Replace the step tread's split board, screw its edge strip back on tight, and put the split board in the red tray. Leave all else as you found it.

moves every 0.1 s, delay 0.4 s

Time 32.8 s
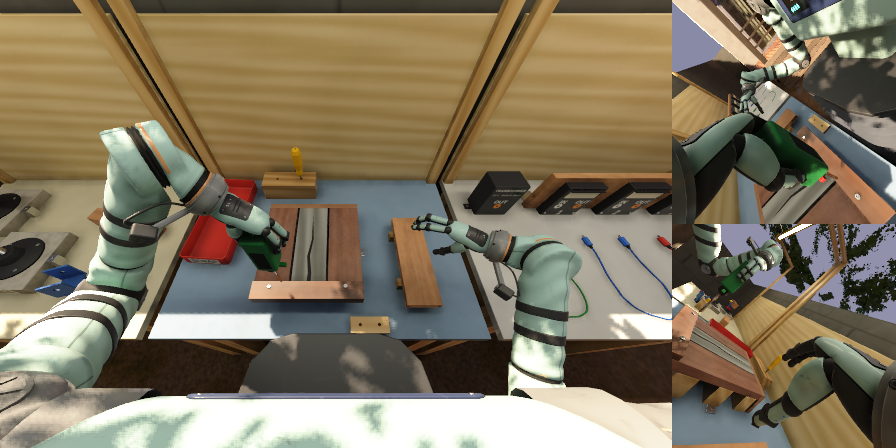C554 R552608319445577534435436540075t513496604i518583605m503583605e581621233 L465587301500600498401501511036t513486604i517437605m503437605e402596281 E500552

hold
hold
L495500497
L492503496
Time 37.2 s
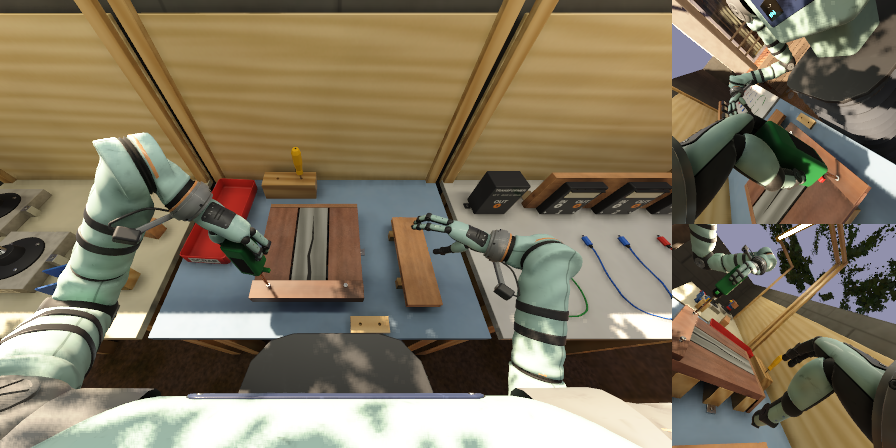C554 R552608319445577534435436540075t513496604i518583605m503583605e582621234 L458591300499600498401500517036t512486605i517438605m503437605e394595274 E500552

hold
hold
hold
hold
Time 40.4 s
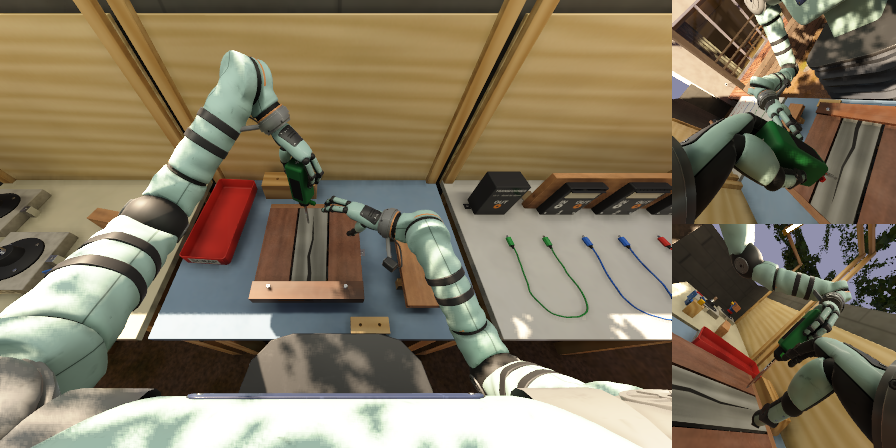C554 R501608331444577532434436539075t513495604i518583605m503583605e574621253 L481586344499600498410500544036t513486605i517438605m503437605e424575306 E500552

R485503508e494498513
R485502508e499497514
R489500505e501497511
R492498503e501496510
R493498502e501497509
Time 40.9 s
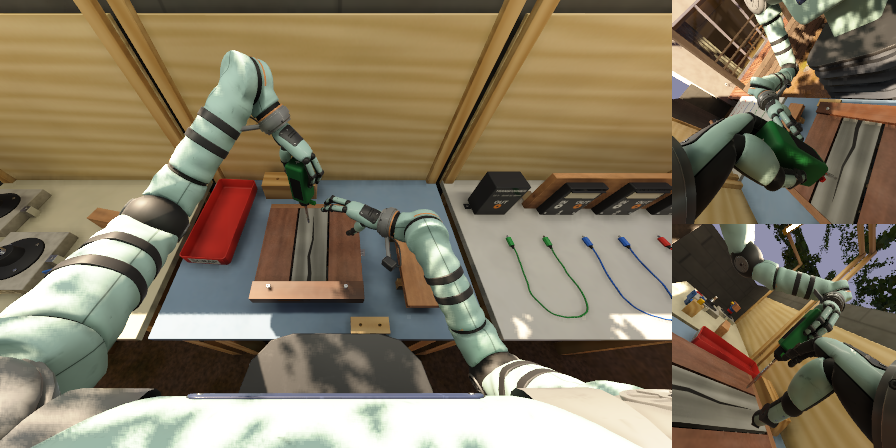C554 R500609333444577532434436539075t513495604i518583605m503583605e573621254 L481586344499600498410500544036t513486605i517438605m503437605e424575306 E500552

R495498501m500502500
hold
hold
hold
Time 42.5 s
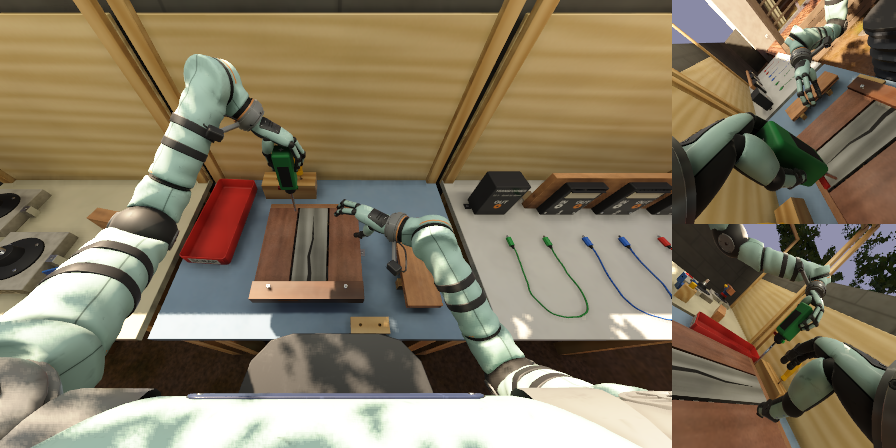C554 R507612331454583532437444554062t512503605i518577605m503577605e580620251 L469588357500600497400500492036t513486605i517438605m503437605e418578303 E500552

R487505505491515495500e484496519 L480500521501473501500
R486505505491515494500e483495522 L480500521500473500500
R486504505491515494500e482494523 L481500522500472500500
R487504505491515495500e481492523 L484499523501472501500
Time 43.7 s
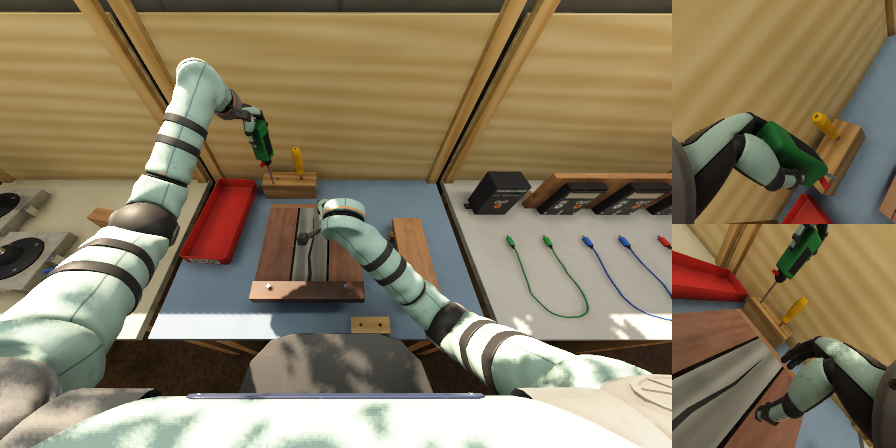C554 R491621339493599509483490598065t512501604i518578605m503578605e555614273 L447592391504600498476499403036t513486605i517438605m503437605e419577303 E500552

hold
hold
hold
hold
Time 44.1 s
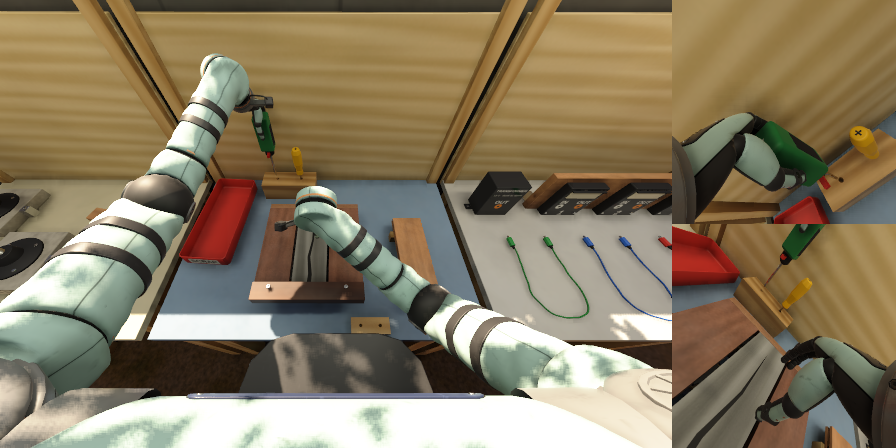C554 R487623340500600500499500600065t512501604i518578605m503578605e546609279 L446594402503600499506499400036t513486605i517438605m503437605e429567309 E500552

R502498499500501500500 L502497498
L503496498
hold
L501496497
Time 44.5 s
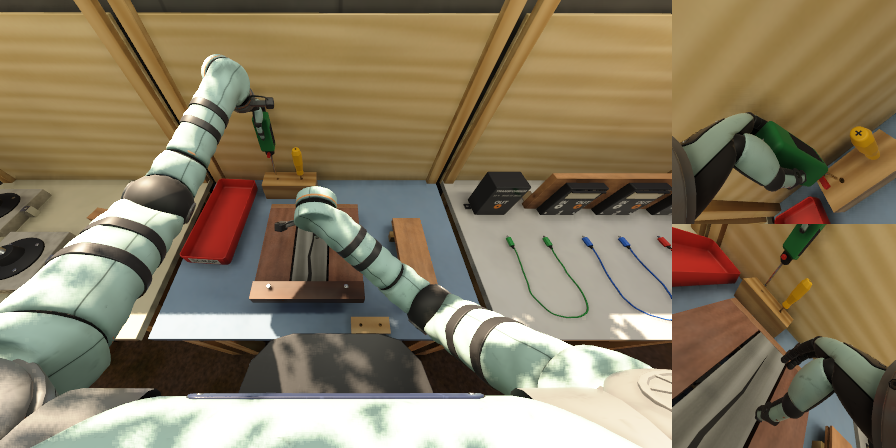C554 R487623340500600500499500600065t512501604i518578605m503578605e546609279 L446594403503600500506500400036t513486605i517438605m503437605e429568310 E500552

hold
L501497498
L502500497
L502504495
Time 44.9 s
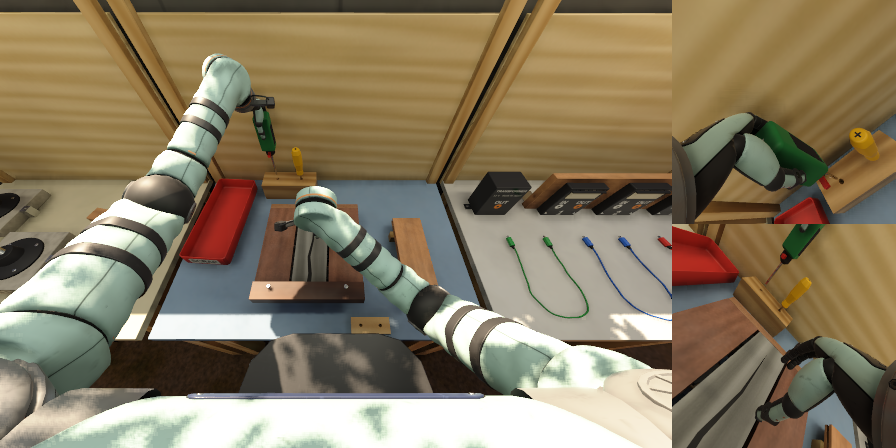C554 R488623340500600500499500600065t512501604i518578605m503578605e546609279 L447593402503600500506500400036t513486605i517438605m503437605e429568309 E500552

L501507495
L501509497
L501508498
L501506498
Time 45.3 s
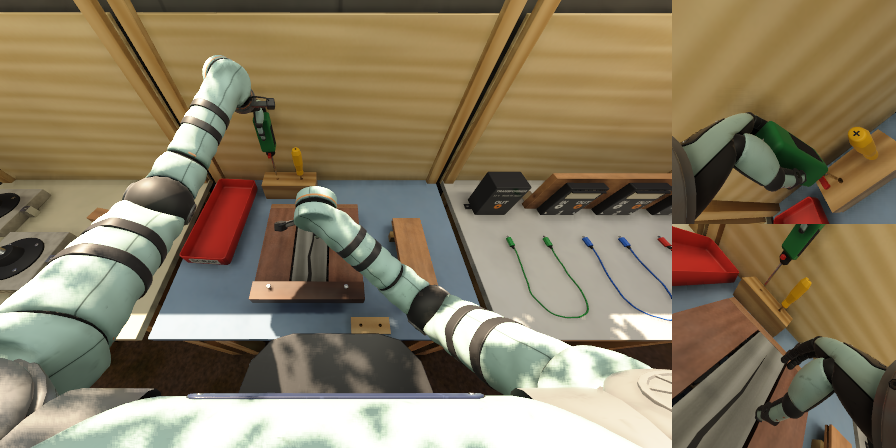C554 R488623340500600500499500600065t512501604i518578605m503578605e546609279 L447594402503600500506500400036t513486605i517438605m503437605e429568309 E500552

L501503498
hold
hold
hold
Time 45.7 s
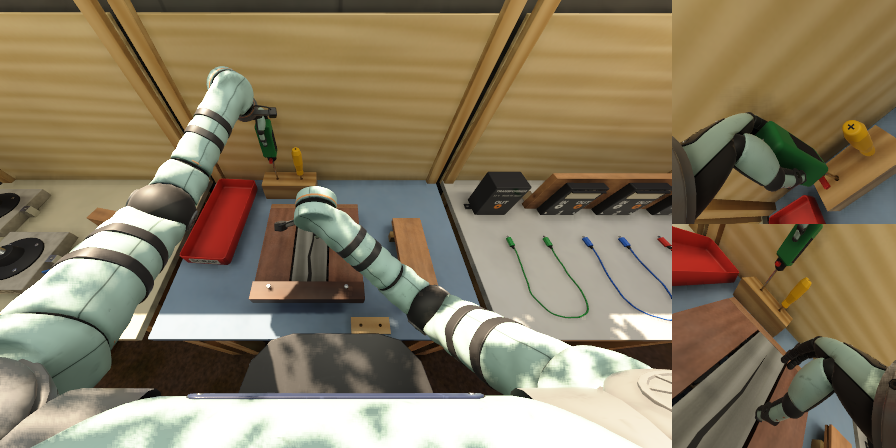C554 R488623340500600500499500600065t512501604i518578605m503578605e546609279 L447599401503600500506500400036t513486605i517438605m503437605e429571308 E500552

hold
hold
hold
L501497497
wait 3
L501504499
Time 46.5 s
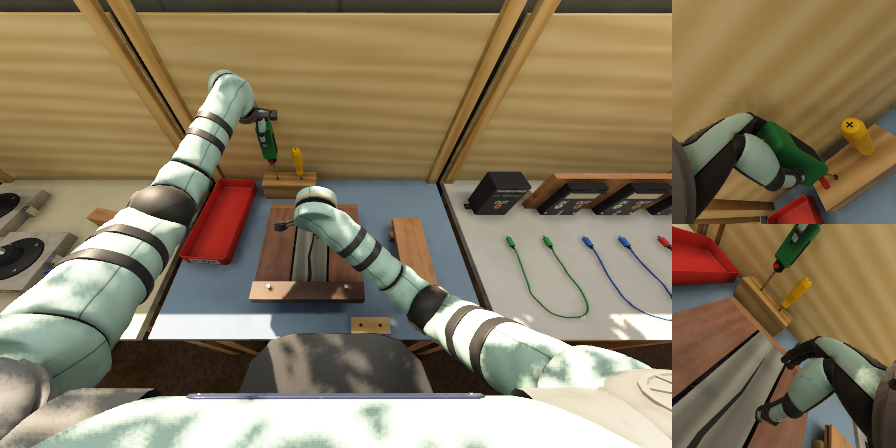C554 R488623340500600500499500600065t512501604i518578605m503578605e546609279 L447600401503600500506500400036t513486605i517438605m503437605e429572308 E500552

L501512499
L501516499
L501517498
L501518498
L501516498
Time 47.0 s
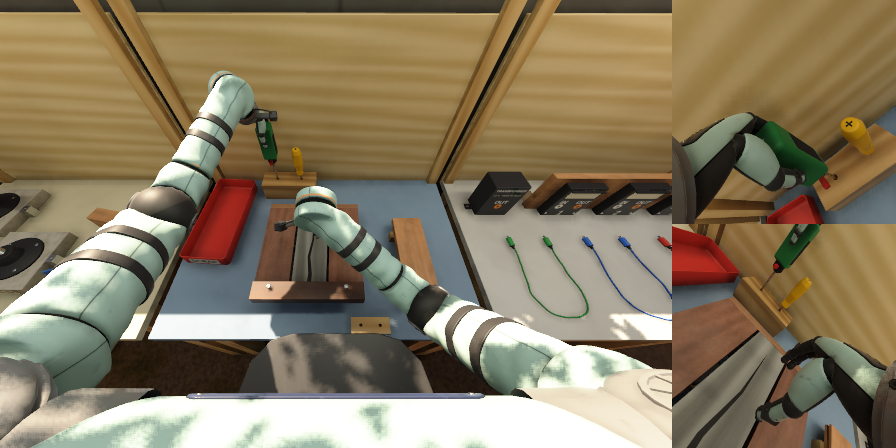C554 R488623340500600500499500600065t512501604i518578605m503578605e546609279 L447601401503600500506500400036t513486605i517438605m503437605e429572308 E500552

L501508498
hold
hold
hold
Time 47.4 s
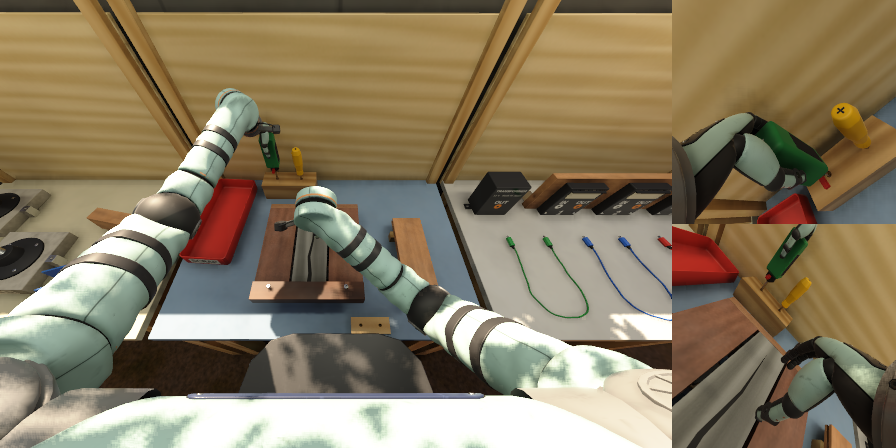C554 R488623340500600500499500600065t512501604i518578605m503578605e546609279 L447610401503600500506499400036t513486605i517438605m503437605e429575307 E500552

L501497498t501482497i500511498m500506499
Lt500499500i500501500m500501500
Lt500501500i500499500m500499500
Lt500501500i500498500m500498500
Lt500501500i500498500m500498500
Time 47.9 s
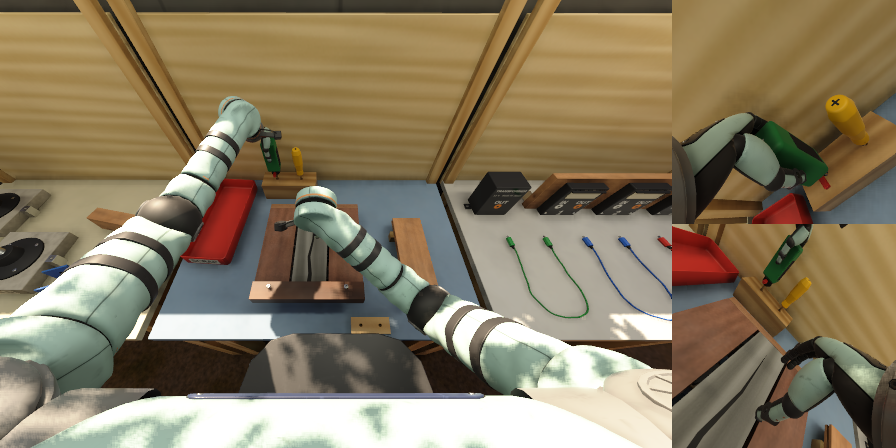C554 R488623340500600500499500600065t512501604i518578605m503578605e546609279 L447613401503600500506500400036t513486605i517438605m503437605e430576306 E500552

Lt500502500i500498500m500497500
Lt500507499i500492500m500492500
Lt500511500i500487500m500487500
Lt500509500i500490500m500491500
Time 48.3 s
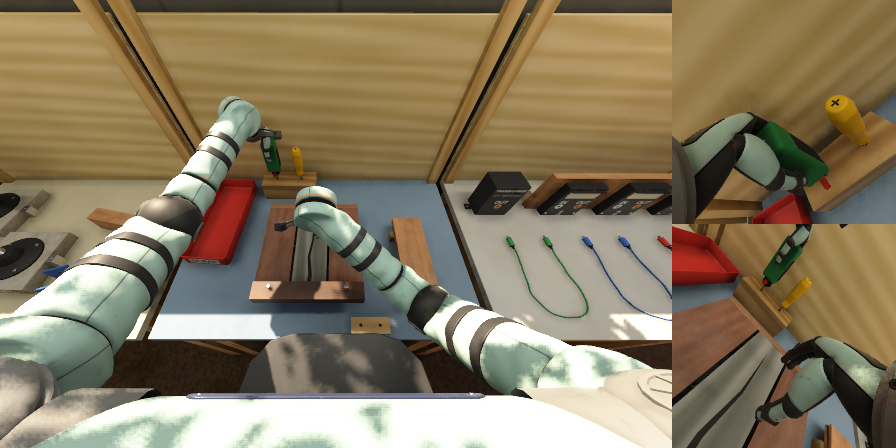C554 R488623340500600500499500600065t512501604i518578605m503578605e546609279 L447613401503600500506500400041t512489605i517435605m503435606e429576306 E500552

Lt500504500
hold
hold
hold
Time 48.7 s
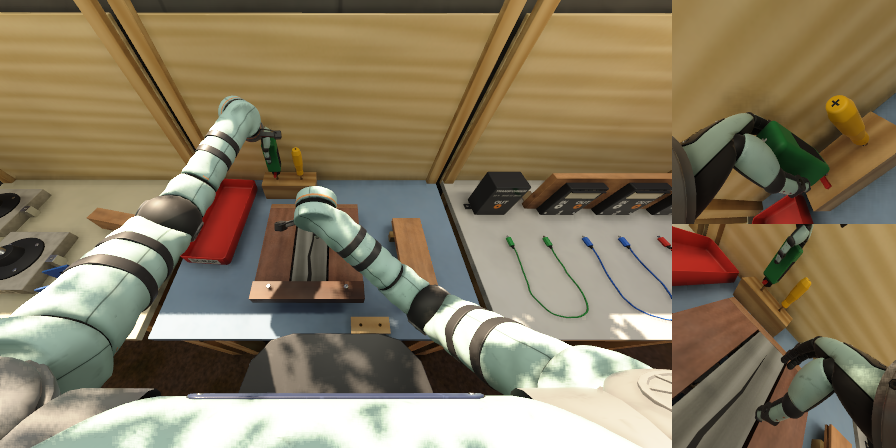C554 R488623340500600500499500600065t512501604i518578605m503578605e546609279 L447613401503600500506500400059t512497605i517425606m503425606e429576307 E500552

Li501500500
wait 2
L501487498
L501467498
L500453498
L498450496
L493459490500503502500
L486476482501510505500
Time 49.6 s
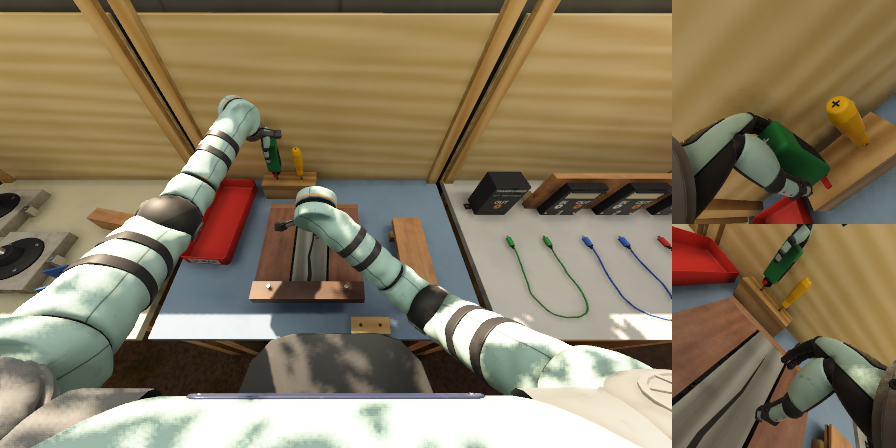C554 R488623340500600500499500600065t512501604i518578605m503578605e546609279 L447611401503600500506500400063t512498605i518423606m503423606e429576307 E500552

L480489476502514508500
L476495473502515509500
L475497472501515508500e469513483
L475498472501515508500
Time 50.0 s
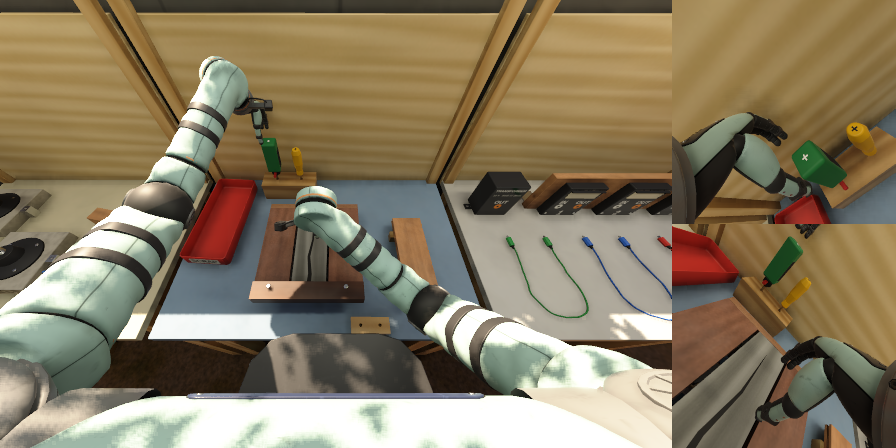C554 R488623340500600500499500600065t512501604i518578605m503578605e545609279 L445592400502600500504500400063t512498605i518423606m503423606e427571308 E500552

L482498478501512507500
L492498489
hold
hold
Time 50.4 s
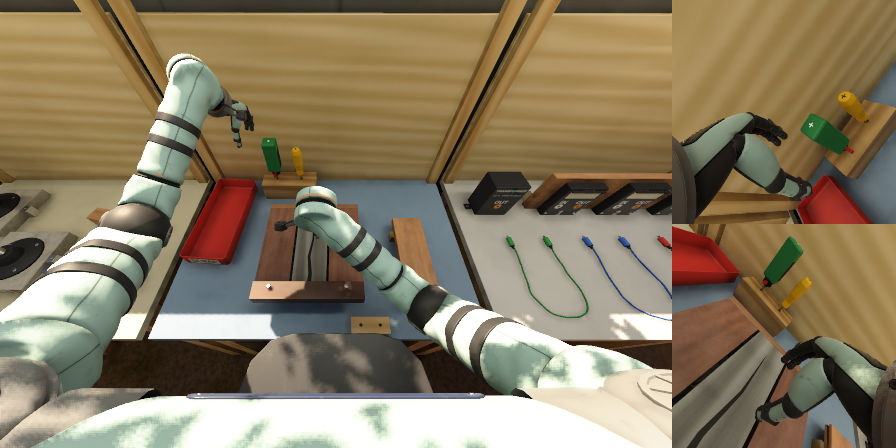C554 R488623340500600500499500600065t512501604i518578605m503578605e546609279 L435589389490599504482502402063t512498605i518423606m503423606e415577302 E500552

hold
hold
hold
L500499498
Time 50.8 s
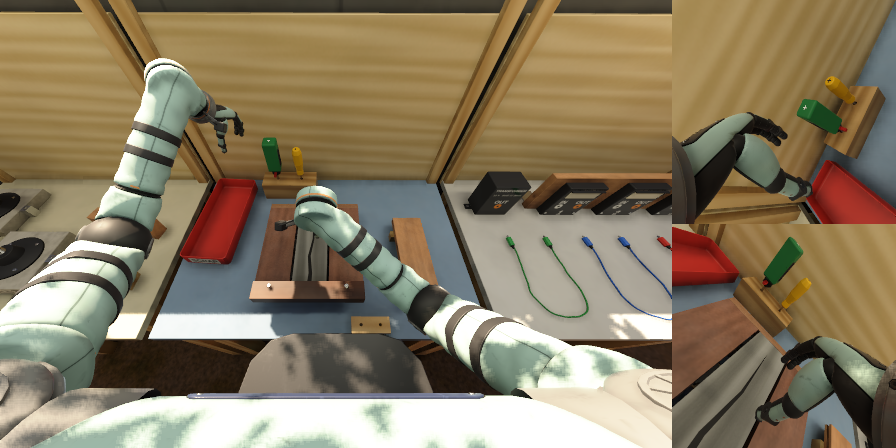C554 R488623341500600500499500600065t512501604i518578605m503578605e546609280 L430589384485599507472502404063t512498605i518423606m503423606e409579298 E500552

hold
hold
hold
B496501500
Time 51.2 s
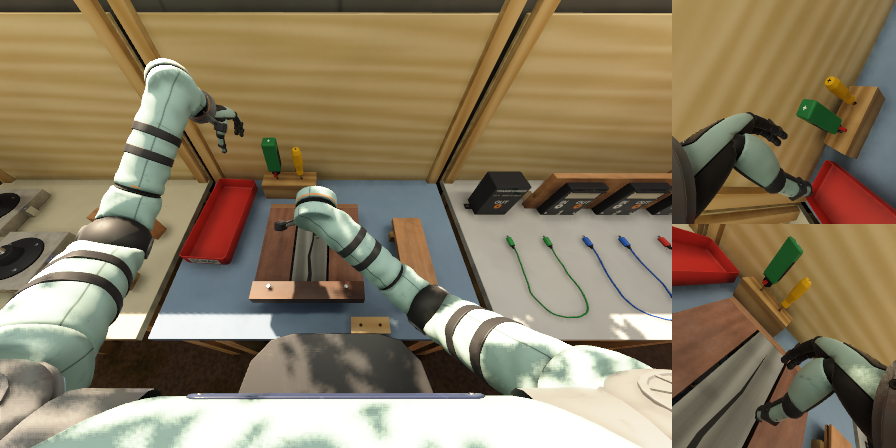C554 R488623340500600500499500600065t512501604i518578605m503578605e546609279 L430589384485599506472502404063t512498605i518423606m503423606e409579298 E500552

L501498499 B486502500
B472503500
B458505500
B448507500
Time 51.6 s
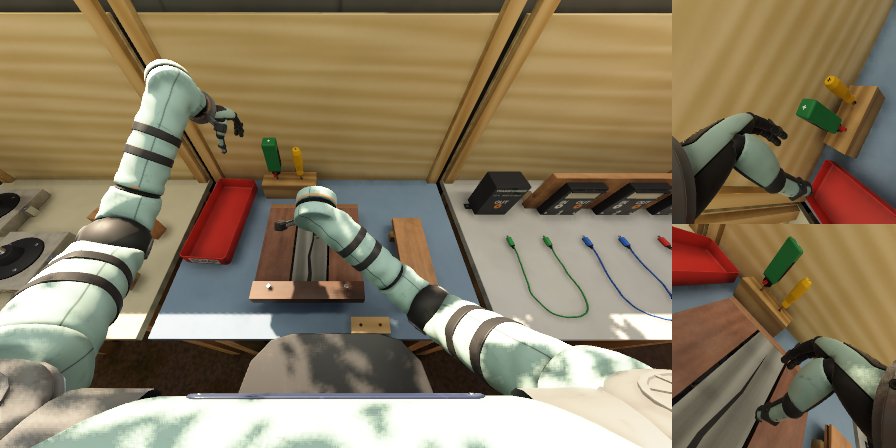C554 R488623340500600500499500600065t512501604i518578605m503578605e546609279 L430589384485599506472502404063t512498605i518423606m503423606e409580298 E500552

B444507500
B445507500
B451506500
B460505500
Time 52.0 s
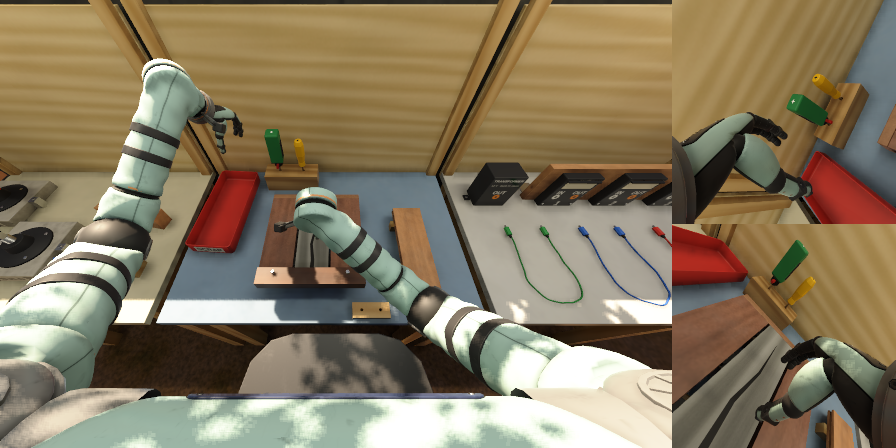C555 R488623338500600500500500600065t512501604i518578605m503578605e545609279 L430590382485599506472501404063t512498605i518423606m503423606e408580297 E500552

B474503500
B489502500
hold
hold
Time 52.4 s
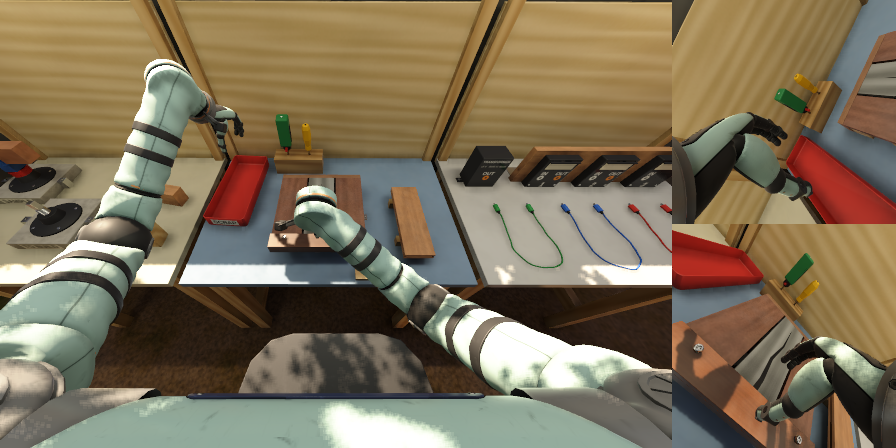C554 R488623342500600501500499600065t512501604i518578605m503578605e546609284 L430589385485599507472502404063t512498605i518423606m503423606e409580302 E500552

hold
hold
hold
hold
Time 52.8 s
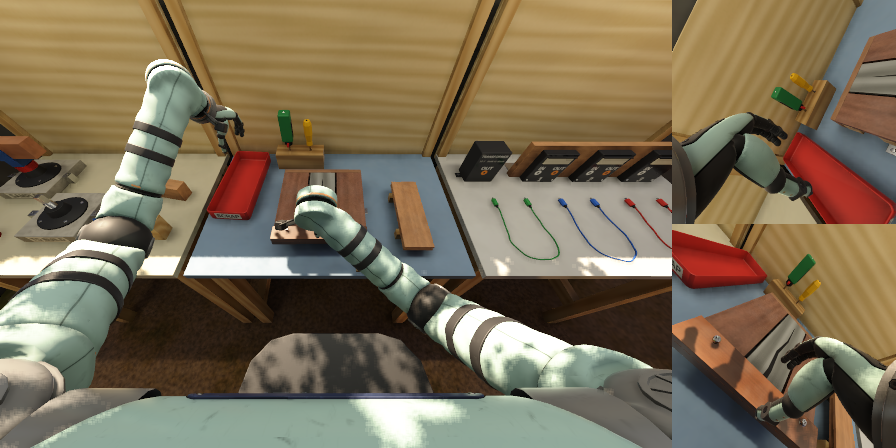C554 R488623341500600500500500600065t512501604i518578605m503578605e546609280 L430589385485599506472502404063t512498605i518423606m503423606e409579299 E500552

hold
hold
R501511500t500503500i500498500m500498500e511498507 L503501495502506504500t500498500i500501500m500502500
R502523498t500506500i500495500m500495500e518498508 L504501488503512508500t500493500i500507500m500505500
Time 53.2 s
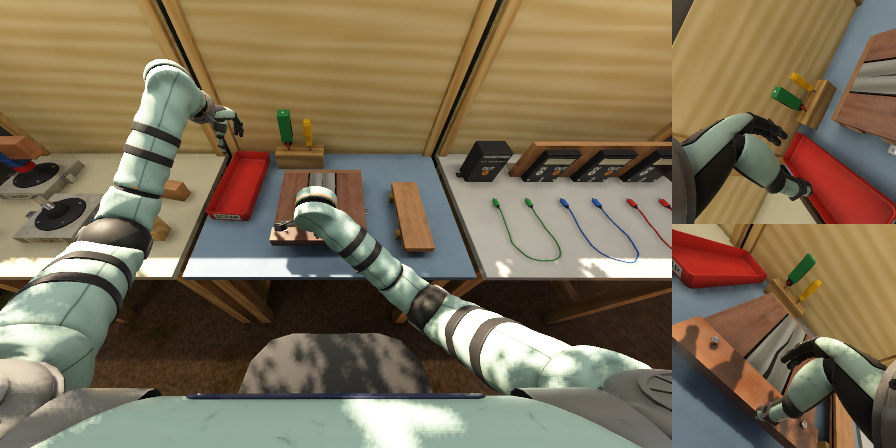C554 R488623340500600500499500600065t512501604i518578605m503578605e546609279 L430589384485599506472502404063t512498605i518423606m503423606e409580298 E500552

R502527498 L505501485504514510500t500496500i500509500
R502525498t500506500i500495500m500495500 L505501485504514510500t500496500i500504500m500505500
R501515498t500505500i500495500m500495500 L504502486504514510500t500496500i500504500m500505500
Rt500505500i500495500m500495500 L504502486504514510500
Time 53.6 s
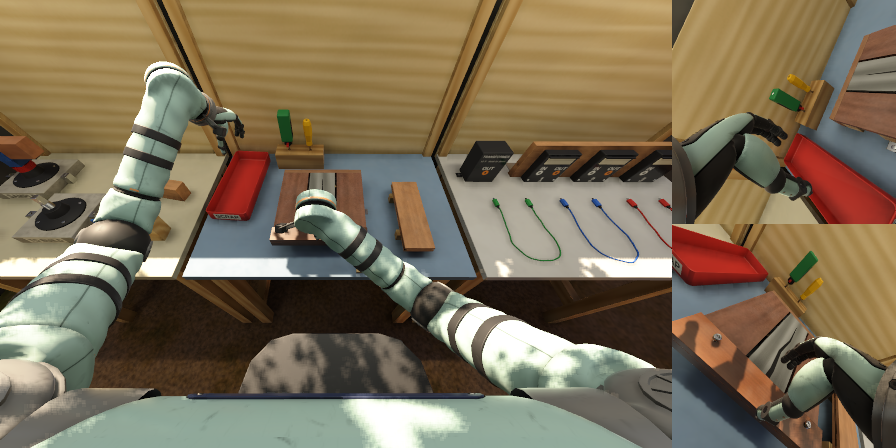C554 R488627340500600500500500600062t512502604i518577605m503577605e548609280 L430590382481598509466502406061t512498605i518423606m503424606e408580296 E500552

Rt500505500i500495500m500495500 L504503487503514510500t501500500i499500500m500501500
R501500499t501500500i500495500m500495500 L504503487503514509500t501492499i500505499m500503499
Rt500499500i500495500m500495500 L504503487504514509500t500499500i500501500m500501500
Ri500495500m500495500 L504503486504514510500t500493499i500505499m500503499
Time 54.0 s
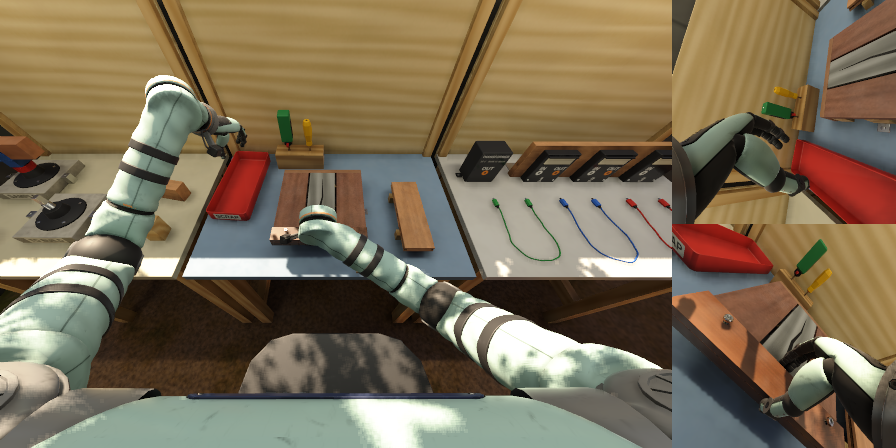C554 R488635340500600501500499600050t513509604i518571605m503572605e552609281 L431591377469593521446501416049t512492605i518431606m503430606e404584292 E500552

Ri500495500m500495500 L504502486504514510500t500501500i500498500m501500500
Ri500495500m500495500 L504502486503514509500
Ri500495500m500501500 L504502487503514509500m500499500
Ri500494500m500501500 L504502487504514510500
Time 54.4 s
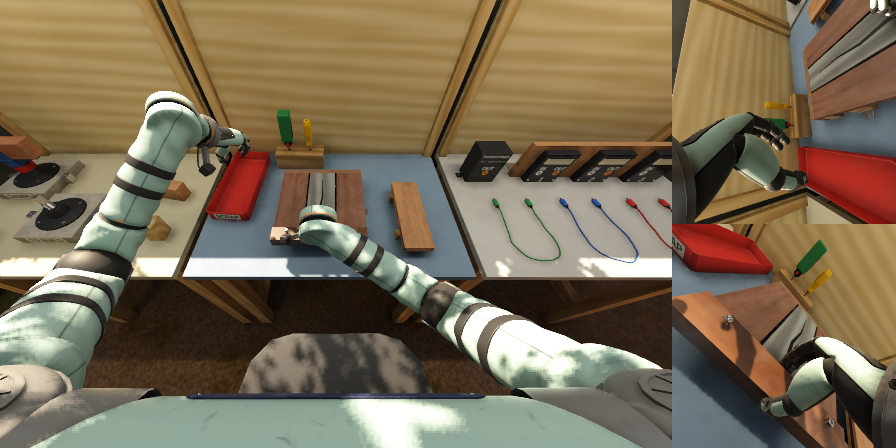C554 R488635340500600501500499600045t513509604i518567605m503566605e552609281 L432593372462586533429496429042t513488604i518434605m503433605e400586287 E500552

L504503486504514510500
Ri500494500 L504503486504514510500e494505489
Ri500498499 L504503486503514509500
Rt501514499i500491498m500496499 L503503488503513509500
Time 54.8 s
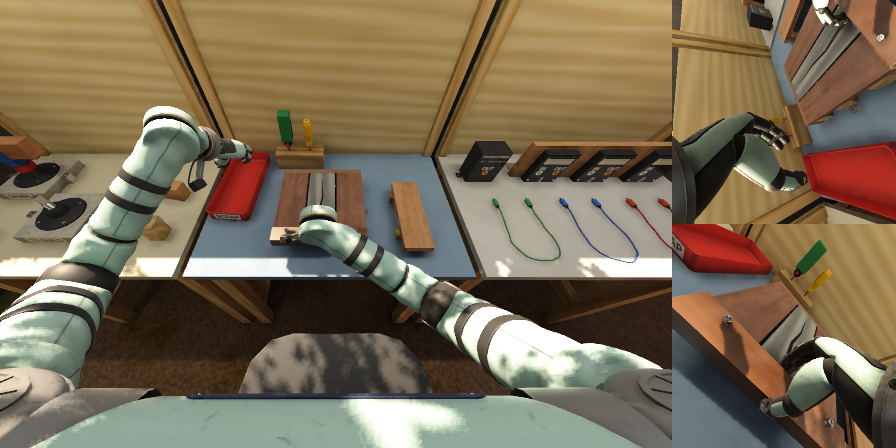C554 R488635341500600501500499600044t513508604i518565606m503564605e552609281 L434594367458578547417488445043t513488604i518433605m504433605e396588283 E500552

Rt502526496i500483496m500492498 L502501493502508506500
Rt503535491i499478494m500489497 L501499497
hold
Rt503534491i499477493m501489497
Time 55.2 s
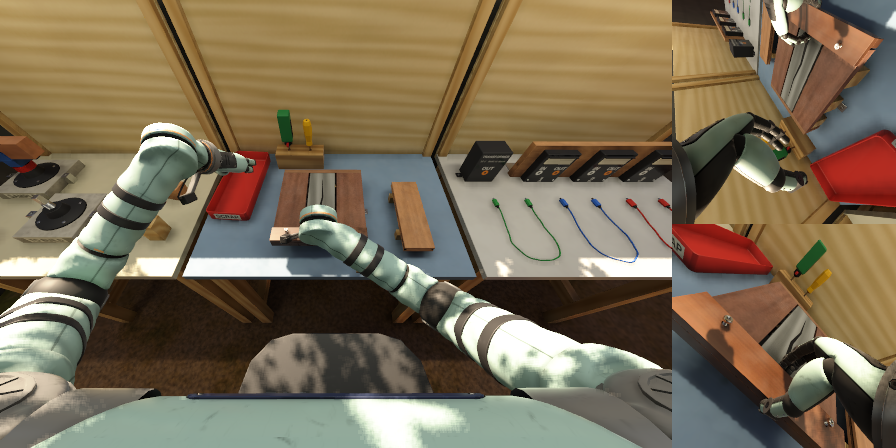C554 R488635341500600501500499600044t512508604i518563605m503565605e552609281 L435596362459569560410478463043t513488604i518432605m503432605e392589277 E500552

hold
hold
hold
hold
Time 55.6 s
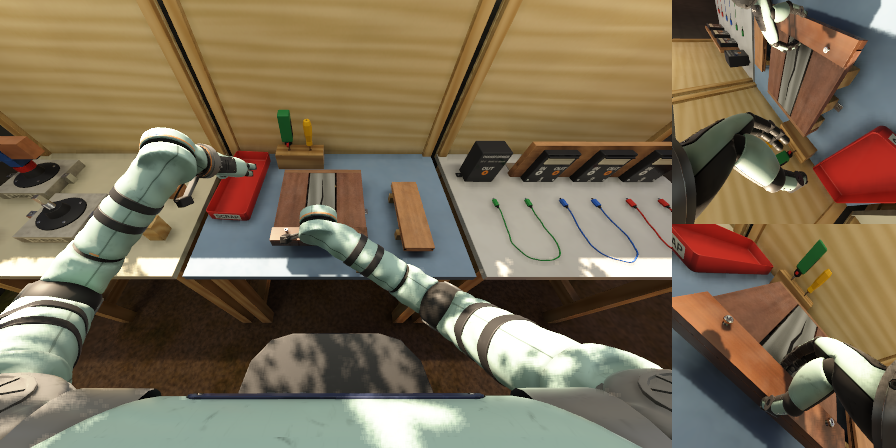C554 R488635341500600501500499600039t512511604i517562605m503563605e552609281 L435596361460567563409476467043t513488604i518432605m503432605e391589276 E500552

hold
R501485498 L502498500
R502471498499499500500e494496504 L502499498501502501500
R505471502500494500500e506491513 L503501490503509506500
R509478506500487500500e522486521 L503503482505517512500
R514487511500482500500e535481525 L504504480506520514500
R518495515500478500500e539480522 L505505480506521514500
